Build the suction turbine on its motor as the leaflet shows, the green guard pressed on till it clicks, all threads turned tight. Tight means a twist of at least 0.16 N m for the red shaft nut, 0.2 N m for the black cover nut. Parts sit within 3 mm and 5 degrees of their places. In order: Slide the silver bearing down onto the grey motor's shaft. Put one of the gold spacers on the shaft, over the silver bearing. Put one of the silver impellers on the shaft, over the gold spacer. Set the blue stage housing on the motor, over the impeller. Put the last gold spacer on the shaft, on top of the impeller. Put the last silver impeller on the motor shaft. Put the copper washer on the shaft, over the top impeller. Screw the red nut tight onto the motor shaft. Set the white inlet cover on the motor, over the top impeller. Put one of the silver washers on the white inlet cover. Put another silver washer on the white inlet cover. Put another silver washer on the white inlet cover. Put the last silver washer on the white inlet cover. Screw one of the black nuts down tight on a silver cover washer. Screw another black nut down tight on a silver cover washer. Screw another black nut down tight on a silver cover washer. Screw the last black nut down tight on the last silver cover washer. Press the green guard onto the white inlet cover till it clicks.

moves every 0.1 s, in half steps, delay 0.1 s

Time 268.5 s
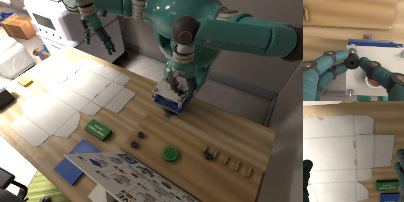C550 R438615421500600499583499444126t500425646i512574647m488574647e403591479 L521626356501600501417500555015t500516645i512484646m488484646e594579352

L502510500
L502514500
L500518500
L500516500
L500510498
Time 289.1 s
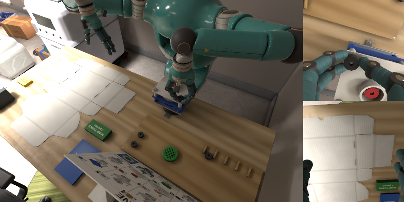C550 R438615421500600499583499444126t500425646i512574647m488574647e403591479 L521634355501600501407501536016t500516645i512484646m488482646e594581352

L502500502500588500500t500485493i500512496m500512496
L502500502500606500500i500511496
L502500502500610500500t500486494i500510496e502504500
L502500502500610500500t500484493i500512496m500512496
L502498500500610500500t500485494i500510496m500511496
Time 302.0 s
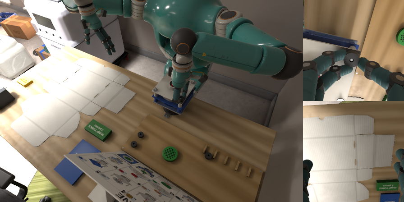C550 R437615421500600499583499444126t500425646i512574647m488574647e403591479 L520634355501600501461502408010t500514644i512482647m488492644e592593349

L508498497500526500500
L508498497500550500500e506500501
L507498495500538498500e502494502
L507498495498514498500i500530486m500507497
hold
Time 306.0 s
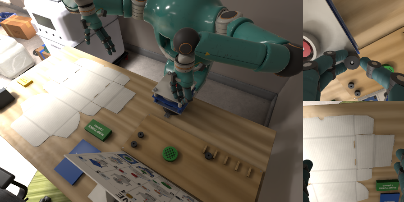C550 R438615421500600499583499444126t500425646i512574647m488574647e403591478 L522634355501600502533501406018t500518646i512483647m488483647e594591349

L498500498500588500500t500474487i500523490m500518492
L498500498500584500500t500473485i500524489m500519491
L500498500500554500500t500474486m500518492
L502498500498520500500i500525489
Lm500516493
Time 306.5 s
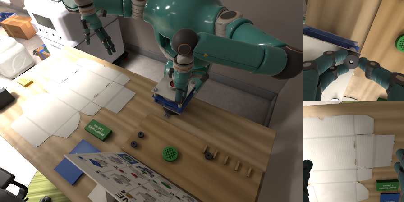C550 R437615421500600499583499444126t500425646i512574647m488574647e403591478 L521634355501600502469502405012t500515644i512484647m488487645e593593349

L502498500500502500500
hold
Lt500479490i500521491m500513495
Lt500492497i500508497m500505498
Lt500501500i500499500m500499500
L504500499t500502500i500498500m500498500
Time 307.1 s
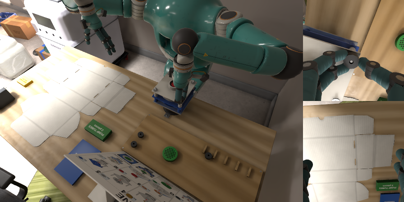C550 R438615421500600499583499444126t500425646i512574647m488574647e403591478 L521634355501600502469502405013t500515644i512483647m488486645e593593349

Lt500503500i500498500m500497500
L504500499t500503500i500497500m500496500
Lt500508500i500493499m500491500
Li500494500m500489501
Li500496500
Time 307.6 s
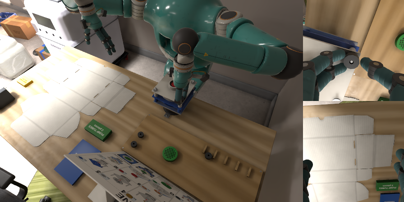C550 R438615421500600499583499444126t500425646i512574647m488574647e403591478 L521634355501600501468502405024t500521645i512478647m488481646e593593349

Lt500502501i500499500m500497501
Lt500501501
Lm500501500
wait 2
L500490500e500490502
L498478498500498500500e498484502
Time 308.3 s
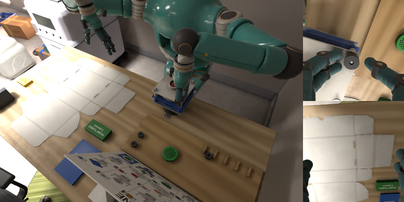C550 R438615421500600499583499444126t500425646i512574647m488574647e403591478 L521634355501600501468502405035t500526646i512475647m488474647e593593349

L487468494500482500500
L474468489500462500500
L455480480500446500500
L438498472500434500500
L433518469500424500500
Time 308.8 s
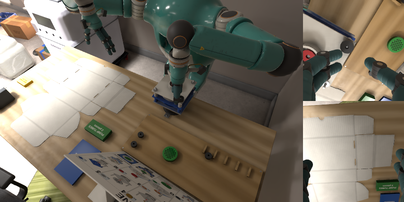C550 R438615421500600499583499444126t500425646i512574647m488574647e403591478 L515627352500600502494502400035t500526646i512475647m488474647e587589349

L435532471500418500500e443504498
L444544476500414500500
L448552477498410500500
L451556479498410500500
L453558478500412500500
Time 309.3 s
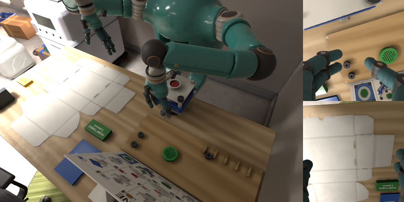C550 R438615421500600499583499444126t500425646i512574647m488574647e403591478 L499637345501600502567501425035t500526646i512475647m488474647e571592348

L453558478500418502500e462518503
L455556478498424502500
L459550480498430500500
L463546483500442500500
L472532488498462500500
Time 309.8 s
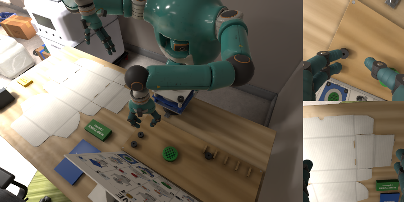C550 R438615421500600499583499444126t500425646i512574647m488574647e403591479 L486653339501600502600499492035t500526646i512475647m488474647e559599349

L483522492498480500500
L492510497
hold
L500500500
hold
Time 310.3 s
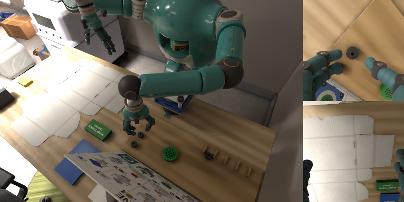C550 R438615421500600499583499444126t500425646i512574647m488574647e403591479 L482658337501600501599499511035t500526646i512475647m488474647e554601350

L500502500
L500512500
L500526500
L500530500
L500526500
L500520500
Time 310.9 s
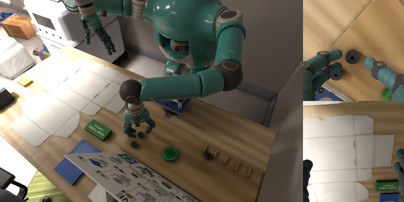C550 R438615421500600499583499444126t500425646i512574647m488574647e403591479 L482663337501600501599499511035t500526646i512475647m488474647e554604350

L500514500t500495500i500504500m500504500
L500508500t500494500i500505500m500505500
L500506500t500494500i500505500m500505500
Lt500494500i500505500m500505500
Lt500494500i500505500m500505500
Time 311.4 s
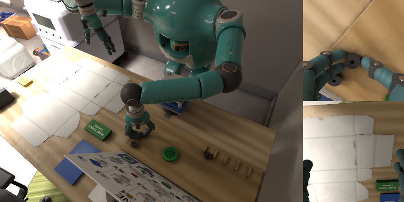C550 R438615421500600499583499444126t500425646i512574647m488574647e403591479 L482666337501600501599499511024t500520646i512479647m488479647e554606350

Lt500494500i500505500m500505500
Lt500499500i500505500m500505500
Lt500496498i500503499m500503499
Lt500489495i500507497m500507497
Lt500483492i500511495m500511495
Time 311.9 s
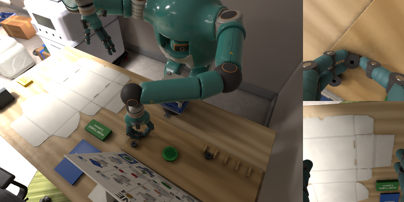C550 R438615421500600499583499444126t500425646i512574647m488574647e403591479 L482666337501600501599499511016t500517646i512483647m488483647e554606350

Lt500483493
L500498500i500513495m500511496
L500486500t500485494
L502472502500496502500
L508450513500478502500e512470496
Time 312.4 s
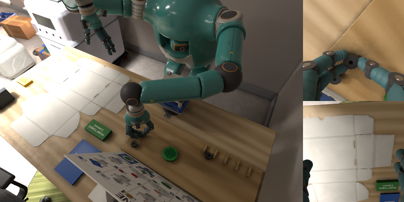C550 R438615421500600499583499444126t500425646i512574647m488574647e403591479 L482664337501600501599499511013t500514645i512483646m488484646e554605350

L514430528500462500500e518456497
L522420543500448498500
L528418553502438500500
L532418556502432500500
L532418558500426500500
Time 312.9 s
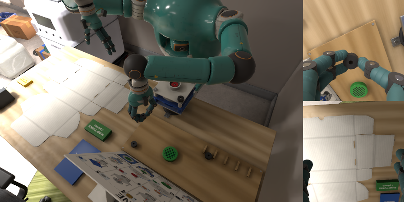C550 R438615421500600499583499444126t500425646i512574647m488574647e403591479 L487644347500600501585499553013t500514645i512483646m488484646e560595349

L533424564500422500500e523454505
L536434570502420500500e527454506
L543454579502420500500e529460506
L548474586502420500500e531466506
L549492590502424500500
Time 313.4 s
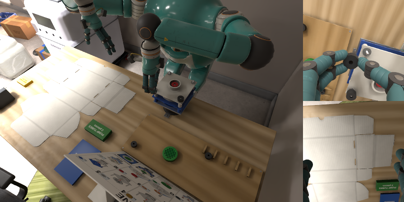C550 R438615421500600499583499444126t500425646i512574647m488574647e403591478 L498627367500600501527499596013t500514645i512483646m488484646e568583350

L549500592502430500500
L549500590502438500500
L546500584502448500500
L534502566502466500500
L522504543502482500500
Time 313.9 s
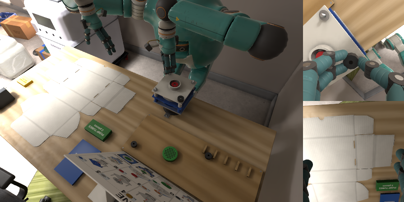C550 R438615421500600499583499444126t500425646i512574647m488574647e403591479 L511626391500600500470500595013t500514645i512483646m488484646e574576352

L511504521
hold
hold
hold
L498504500
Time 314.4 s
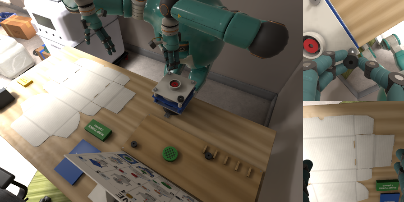C550 R438615421500600499583499444126t500425646i512574647m488574647e403591479 L514626395501600501465499594013t500514645i512483646m488484646e574575352

L498508502e498496502
L500514502
L500516500
L500514498
L500510500
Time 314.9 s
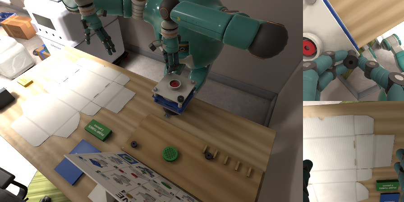C550 R438615421500600499583499444126t500425646i512574647m488574647e403591479 L513629395501600501465499594013t500514645i512483646m488484646e574576352

L500508500
L500508500
hold
hold
hold
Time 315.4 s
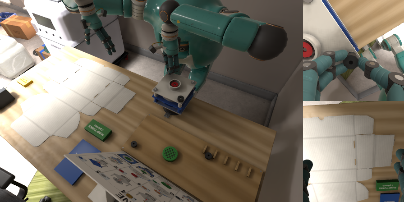C550 R438615421500600499583499444126t500425646i512574647m488574647e403591478 L513631395501600501465499594013t500514645i512483646m488484646e574577352

L500504500
L500506500
L500506500
L500504500
hold
hold
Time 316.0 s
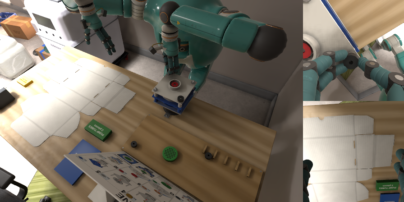C550 R438615421500600499583499444126t500425646i512574647m488574647e403591478 L514632395501600501465499594013t500514645i512483646m488484646e574577352

hold
L500500500500544500500t500482491i500517493m500513495
L502500500500588500500t500481491m500514495
L502500500500602500500
L502500498500604500500i500517493
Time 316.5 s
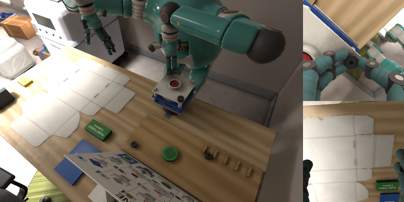C550 R438615421500600499583499444126t500425646i512574647m488574647e403591478 L514633395501600501497499600013t500514645i512484646m488484646e573579351

L502500498500604498500e495518495
L502500498500604498500
L502500498500606500500
L501500496500606500500
L499500496500604500500
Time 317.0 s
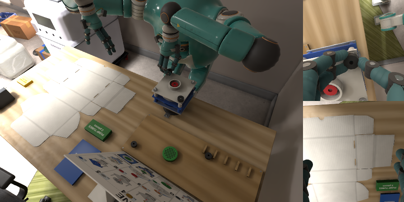C550 R438615421500600499583499444126t500425646i512574647m488574647e403591478 L515633395501600501582499557013t500514645i512484646m488484646e572586349

L499500496500604500500e495518497
L499500496500604500500
L497500496500604498500e496506499
L497500496500604498500e500498500
L497500496500606500500
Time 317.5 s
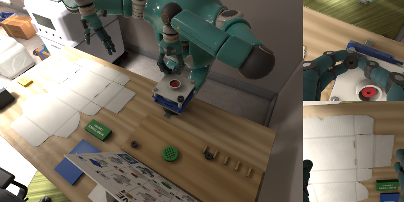C550 R438615421500600499583499444126t500425646i512574647m488574647e403591479 L515633394501600502593499462013t500514645i512484646m488485646e571590348

L497500496500606500500e500500500
L496500499500604500500e502494500
L496500499500604500500e502494500
L496500499500604500500e500496500
L496500499498604500500
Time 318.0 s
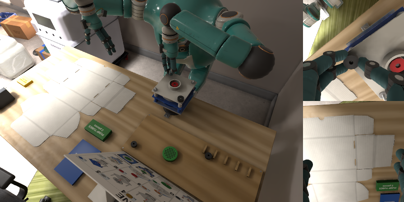C550 R438615421500600499583499444126t500425646i512574647m488574647e403591478 L514633393501600502518502402013t500514645i512484646m488484646e571590348

L496500501498604500500e496496501
L496500501500606500500
L496500501500606500500e494502501
L496500503500604500500e500494500
L498500502500604500500
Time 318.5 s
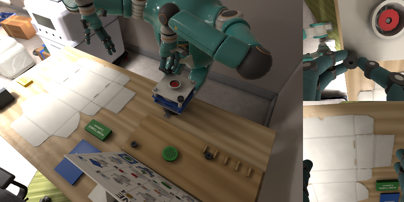C550 R438615421500600499583499444126t500425646i512574647m488574647e403591479 L513633394502600502427502431013t500514645i512484646m488484646e569591348

L498500502500604502500e498508498
L498500502500604502500t500485494i500513495m500510496e502492502
L498500502498604500500t500495498i500505499m500504499
L500500502498598500500t500501500i500499500m500499500
L500500500500560500500t500502500i500498500m500498500e500508498
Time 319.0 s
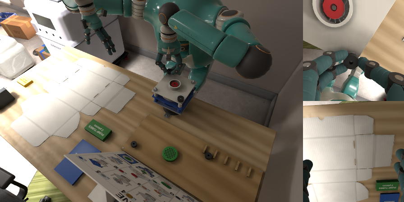C550 R438615421500600499583499444126t500425646i512574647m488574647e403591479 L513633395501600501403501523014t500515645i512483646m488484646e568591348

L498500500500510500500t500503500i500497500m500497500
L498500498500454500500t500504500i500496500m500496500
L497500496500410500500t500507500i500494500m500494500
L499500494500392500500m500495500e514478502
L501500496500392500500i500498500m500498500
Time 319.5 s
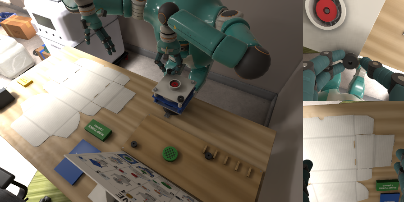C550 R438615421500600499583499444126t500425646i512574647m488574647e403591479 L513633394501600501401501514025t500520645i512478647m488478646e569590348

L501500496500392500500i500501500e515476504
L501500496500390500500m500501500
L503500495500390500500
L504500497500392500500e515474506
L504500497500392500500
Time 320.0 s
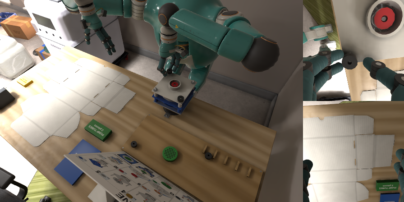C550 R438615421500600499583499444126t500425646i512574647m488574647e403591478 L513633393501600501438502421030t500524645i512477647m488476646e572584349

L502500500500390500500
L504500499500390500500
L504500499500392500500e509476509
L504500501500392500500
L502500502500390500500
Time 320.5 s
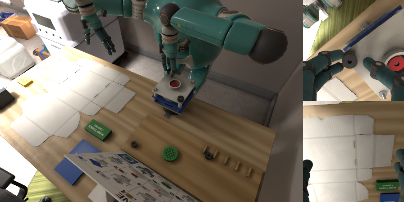C550 R438615421500600499583499444126t500425646i512574647m488574647e403591478 L514633393502600501536501407030t500524645i512477647m488477646e575578351

L502500502500390500500e511478507
L503500504500390500500
L503500504500392500500
L501500504500392500500e505478509
L501500504500390500500
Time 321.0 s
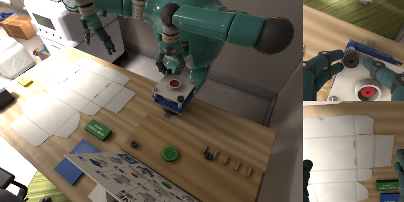C550 R438615421500600499583499444126t500425646i512574647m488574647e403591478 L515633394501600502599499484030t500524645i512477647m488477646e577573353

L499498504500390500500
L498500502500390500500e502476512
L498500502500392500500
L498500502500392500500
L496500503500390500500
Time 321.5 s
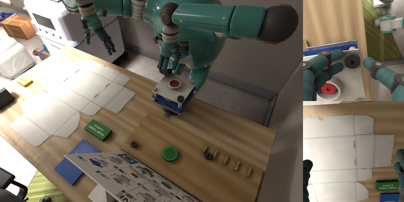C550 R438615421500600499583499444126t500425646i512574647m488574647e403591478 L514633394501600502564498577030t500524645i512477647m488477646e578566356

L496500501498390500500
L496500501500392500500t500496500i500504500m500504500e497492505
L496500501500390500500t500495500i500505500m500505500
L498500498500398500500t500495500i500505500
L498500500500436500500t500495500i500505500m500505500
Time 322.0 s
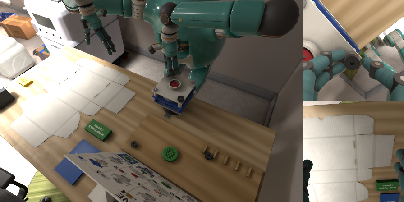C550 R438615421500600499583499444126t500425646i512574647m488574647e403591478 L513633395501600502466499594024t500521645i512480647m488479646e577563358

Lt500495500i500505500m500505500
L500500500t500495500i500505500m500502500
Lt500493497i500506498m500505498
L500500500500508500500t500486493i500511495m500512495
L500500500500546500500t500480490i500516493m500517493
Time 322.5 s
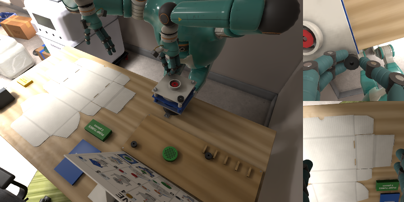C550 R438615421500600499583499444126t500425646i512574647m488574647e403591478 L513633395501600502441499581016t500517646i512484647m488482647e577562359

L502500500500586500500m500516494e499514492
L502500500500604500500t500480491m500516494
L502498500500606500500
L502498500500606500500e501518490
L502500498500608502500
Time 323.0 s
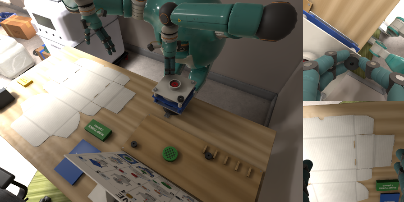C550 R438615421500600499583499444126t500425646i512574647m488574647e403591479 L514633395502600502511498599013t500515645i512486646m488484646e577566356

L502500498500608500500
L502498498500606500500e499518492
L500498498500606500500
L499500496500608500500
L499500496500608500500e497518492
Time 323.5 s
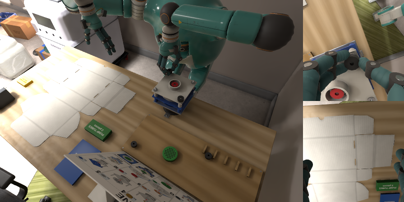C550 R438615421500600499583499444126t500425646i512574647m488574647e403591478 L514633395501600501590498543013t500515645i512486646m488484646e576572354

L499498496500608500500
L497498496500608500500
L497500496500606500500
L497500496500606500500e495520493
L495498497500608500500
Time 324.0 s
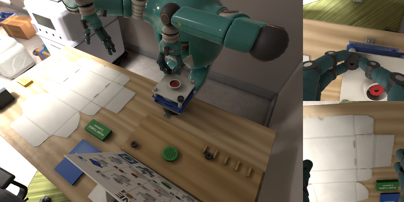C550 R438615421500600499583499444126t500425646i512574647m488574647e403591478 L514633394501600502583500445013t500515645i512486646m488484646e575578351

L495498497500608500500e493516495
L496500499500608500500
L496500499500608500500
L496498499500608500500
L496498501500608500500e491518495
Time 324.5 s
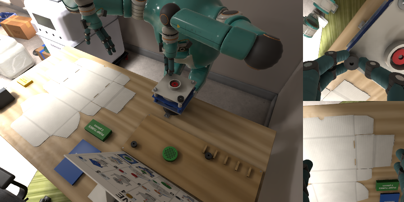C550 R438615421500600499583499444126t500425646i512574647m488574647e403591478 L514633394502600501496502400013t500515645i512486646m488484646e573584350

L496500501500606500500
L496500501500606500500
L496498503500608500500e489520495
L496498503500608500500
L498500502500608500500t500485493i500511496m500512495e492516497
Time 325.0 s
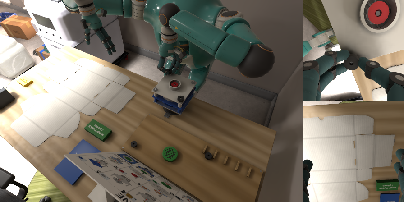C550 R438615421500600499583499444126t500425646i512574647m488574647e403591478 L513633394502600501413502451013t500515645i512486646m488484646e570590348

L498500502500608500500t500495498i500504499m500504499e498500500
L498498502500600500500t500501500i500499500m500499500e500496500
L500498502500560500500t500502500i500498500m500498500
L500500500500510500500t500503500i500497500m500497500
L500500498500454500500t500504500i500497500m500497500
